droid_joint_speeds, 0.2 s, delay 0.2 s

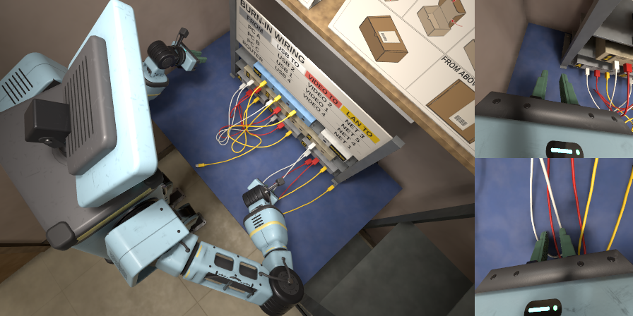R joints 77 65 -108 119 31 -52 74, 391 -310 18, 42 2 -91, 9 -100 1, 23. L joints 26 2 -3 122 0 -90 3, 513 244 185, 72 0 -70, -1 -100 -1, 24. Torso joints 502. Base. Camera 161 -379 1166, 19 21 -96, 76 -65 0

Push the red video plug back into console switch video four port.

[-0.01, -0.01, 0.01, 0.02, -0.02, -0.05, 0.06, 1.00, 0.00, 0.00, 0.00, 0.00, 0.00, 0.00, 0.00, 0.78, 0.000, 0.000, 0.000, 0.00]
